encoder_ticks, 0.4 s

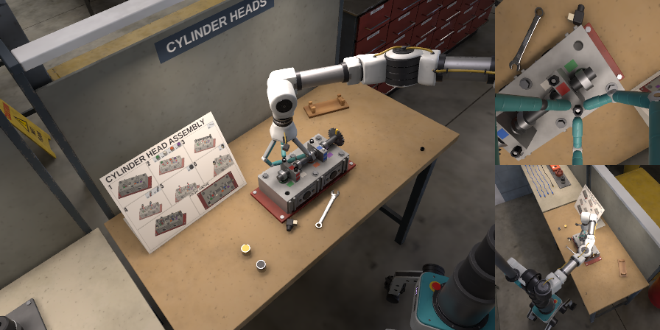R joints 80 9 -79 38 -104 88 -146, 705 -34 956, 1 0 -100, 100 -10 1, 22, tips 0 -17 167, 15 8 168, -15 9 167. Torso joints 439. Base. Camera 398 783 1952, 32 -58 -75, -92 -38 -10
2964,2151,1154,2482,864,3048,386,22,0,-17,167,15,8,168,-15,9,167,439,0,0,2048

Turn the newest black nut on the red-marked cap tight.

2964,2150,1155,2478,864,3048,384,14,0,-13,168,10,6,168,-11,7,167,439,0,0,2048
